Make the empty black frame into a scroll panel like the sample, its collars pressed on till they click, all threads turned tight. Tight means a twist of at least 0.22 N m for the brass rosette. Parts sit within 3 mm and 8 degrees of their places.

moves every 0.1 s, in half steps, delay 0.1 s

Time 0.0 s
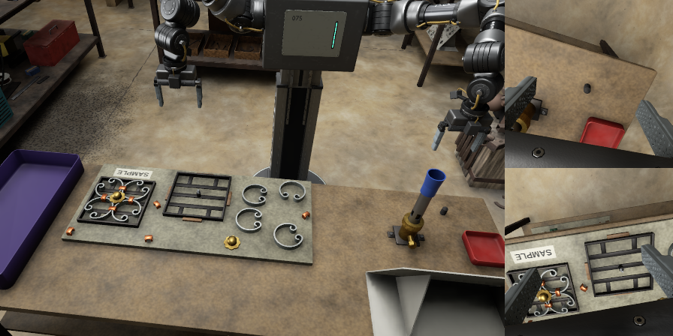C543 R447668500500600500600500497110e429575556 L658683471500600500600500497110e680598526

hold
L483506500500510500500
L459516498500526500497
L423530494500550500500
L392542491500570500500
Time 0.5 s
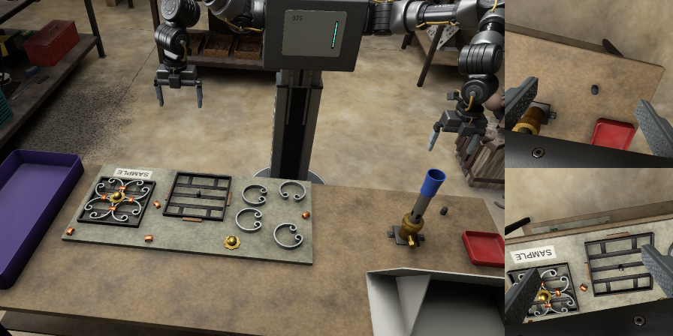C543 R448668500500600500600500497110e429575556 L654685471500600500599500486107e679598525

L371550490500582500500
L362554491500586500497
L367552491500586500500
L375548490500580500500
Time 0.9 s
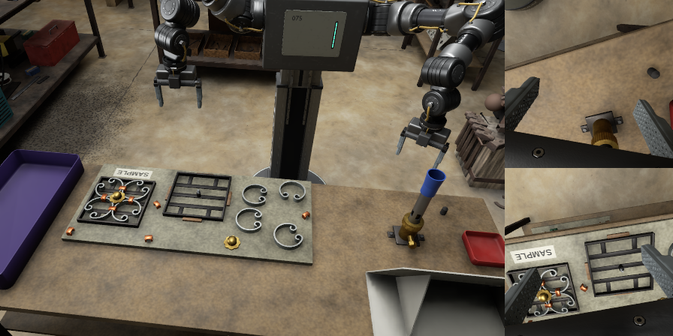C543 R447668500500600500600500497110e429575556 L629695469501600500577500436104e667601515

L399538492501566502500
L428528496499548503500
L461516497499526503500
L483506500498510501500
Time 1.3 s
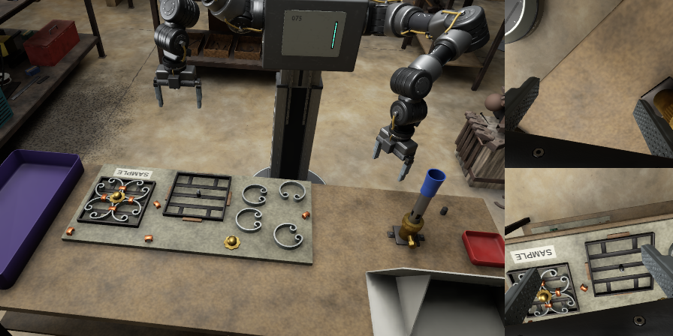C543 R447668500500600500600500497110e429575556 L611702468500600500545500411104e651605507

L498502501500502500500
L501500502
hold
hold
B500500495
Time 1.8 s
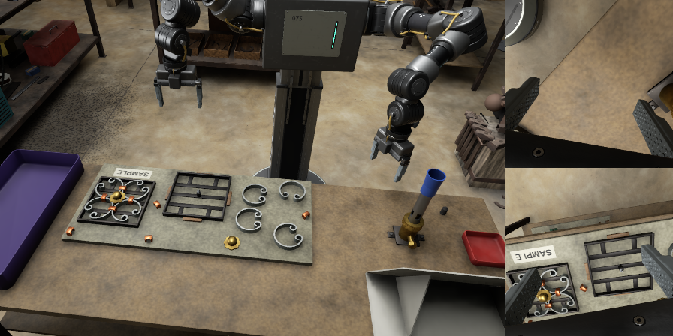C543 R447668500500600500600500497110e429575556 L610702468500600500543500410104e650605506

B501500487
B502500478
R496500501 L497500499 B502500470
B503500463
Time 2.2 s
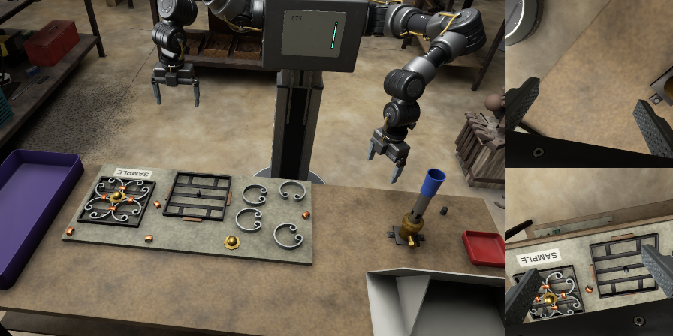C543 R444668503500600500600500494110e428575560 L605702466500600500540500408104e646605503

R497500503 L496498500 B503500455
R499500503 B504500447
B504500441
L498500501 B505500435
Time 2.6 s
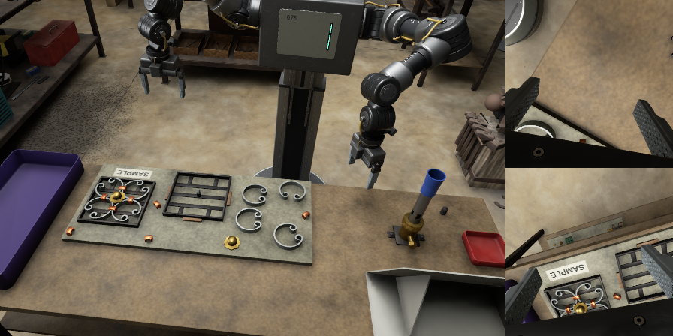C543 R430668518500600500598500481110e422575577 L585702459500600500528500404104e631605491

R498500501 B505500429
B505500425
B506500422
B506500420
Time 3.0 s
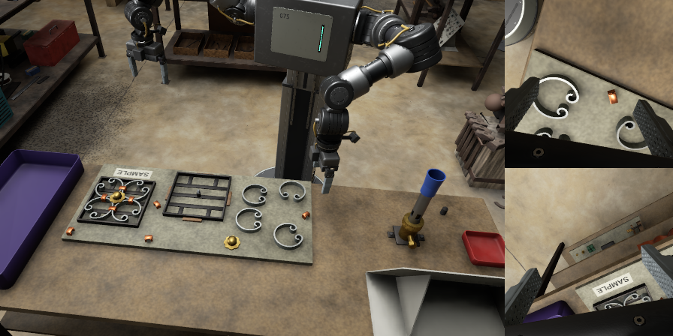C543 R415668540500600500593500464110e417575603 L557702455500600500511500401104e604605477

B506500417
R501500501 L500500500 B506499415
L499498502 B507499415
B506499416
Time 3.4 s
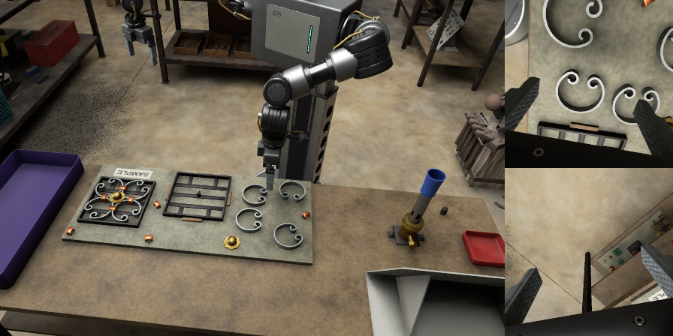C543 R402668574500600500582500443110e419575635 L519702458500600500487500401104e569605467

B506499417
B506499420
B506500424
B505500428
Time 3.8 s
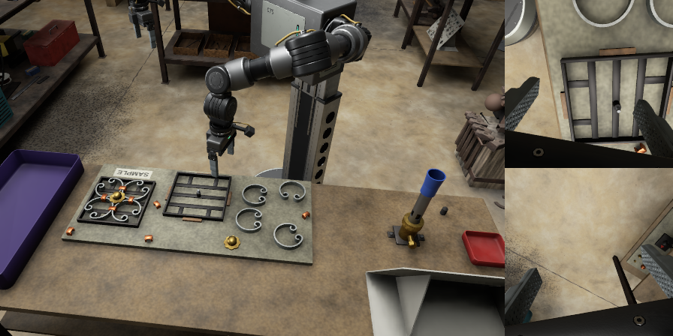C543 R397668616500600500563500422110e428575667 L477702472500600500460500408104e533605466

L503500499 B505500432
B505500437
B504500445
R500498498 B503500451
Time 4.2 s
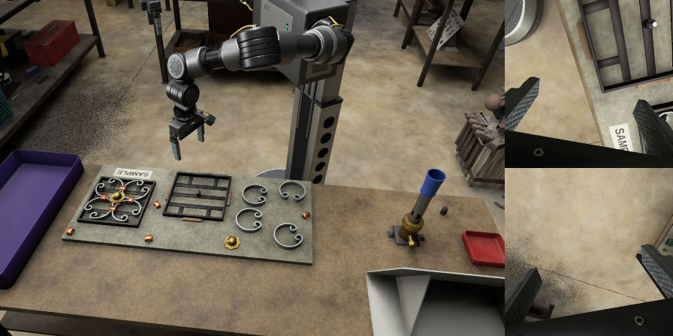C543 R401668647500600500546500411110e441575690 L451702489500600500442500418104e504605472

L502500498 B503500458
B503500466
B502500474
R500500496 L502500498 B501500483
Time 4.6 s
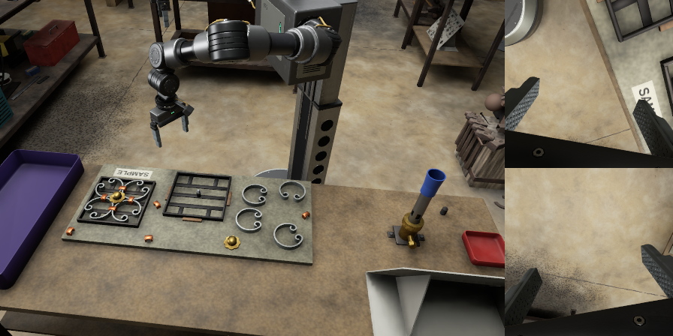C543 R406668665500600500534500406110e452575703 L436702502500600500432500427104e486605479

R500500496 L504500496 B501500491
B505500497
B515500500
B529500500
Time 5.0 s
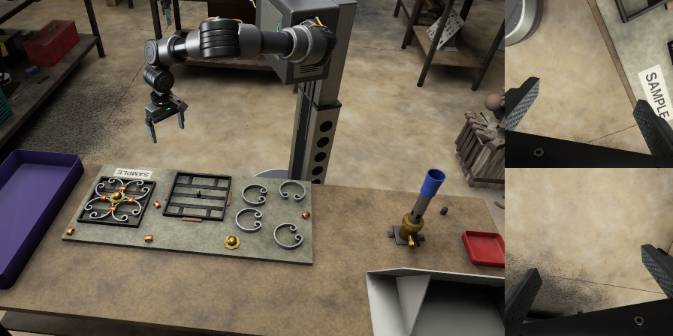C543 R408668670500600500531500405110e454575705 L432702506500600500430500429104e481605481

B542500500
B552500499
B558500499
B559500499
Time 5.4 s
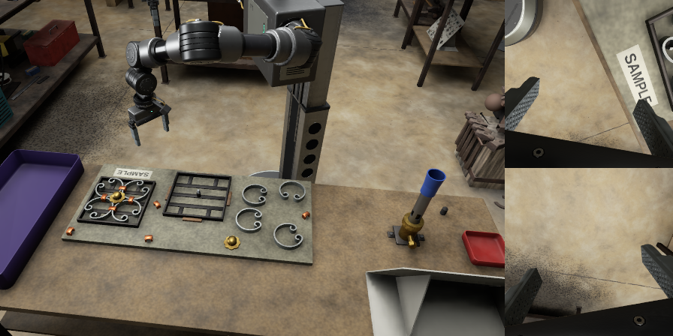C543 R392668664500600500531500405110e439575700 L416702501500600500430500429104e466605476

B557500500
B549500500
B538500500
B524500500
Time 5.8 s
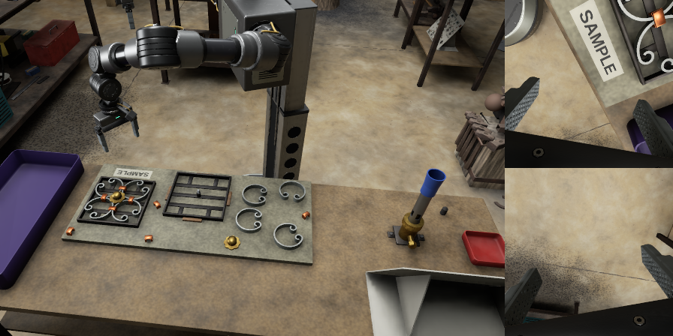C543 R369668657500600500531500405110e416575693 L393702493500600500430500429104e443605468

R508496502 B510500500
B503500505
B501500514
B503500524
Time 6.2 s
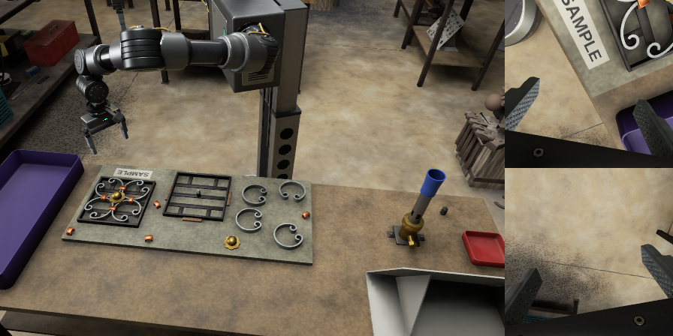C543 R363668655500600500531500405110e410575691 L387702491501600500430500429104e437605466

R494502494 B506500533
B508500541
L498502496 B509500549
R502498498 B509500556
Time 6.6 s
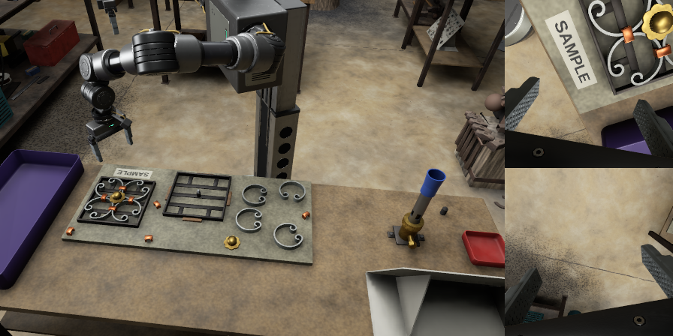C543 R355668641500600500540500408110e399575681 L394702480500600500436500423104e447605460

L506498499 B510501563
B512501569
R501500496 B513501573
L499502496 B514501577
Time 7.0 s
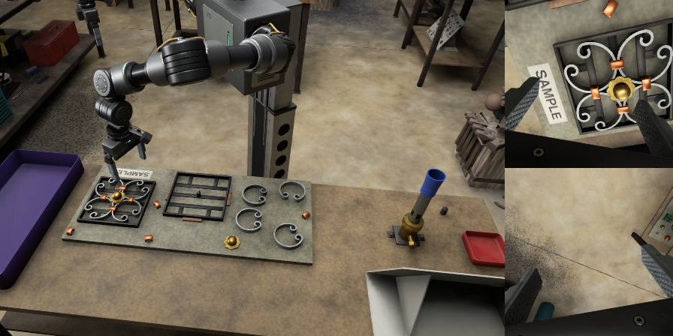C543 R344668610500600500556500417110e380575657 L413702460500600500452500412104e467605449

B514501580
R503498499 B514501582
B515501584
B515501584
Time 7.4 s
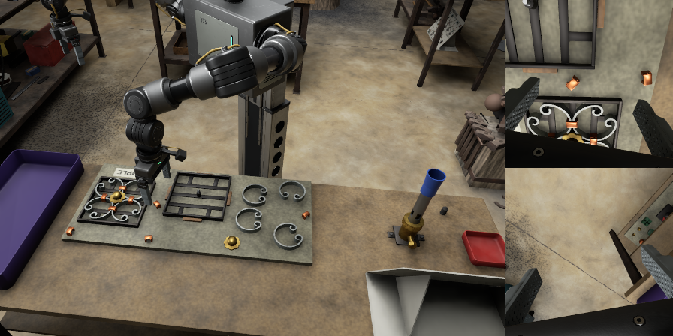C543 R338668569500600500574500432110e361575623 L440702438500600500473500404104e496605441

B514501582
B514501581
B514501576
B513501572
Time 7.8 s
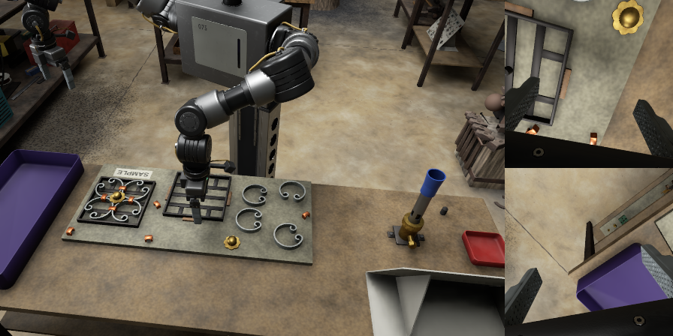C543 R342668525500600500588500452110e352575584 L473702424500600500498500400104e526605440

B511501568
B510501561
R500498503 B510501554
R498498504 L497498502 B509501546
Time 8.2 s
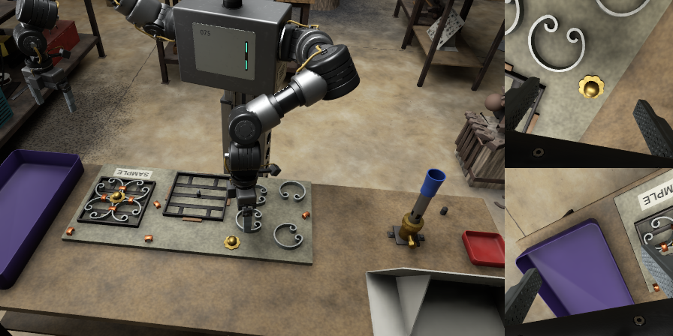C543 R352668495500600500595500469110e351575551 L499702419500600500516500401104e551605445

B507501539
B505501530
B503500521
R500500504 B502500511
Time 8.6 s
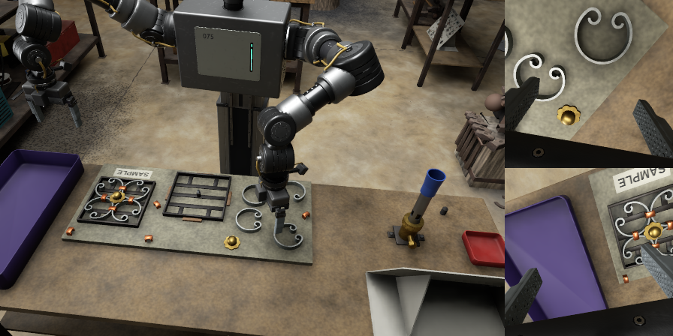C543 R363668474500600500598500482110e354575531 L518702418500600500529500404104e565605450

R497500506 L496498502
hold
hold
R500500500
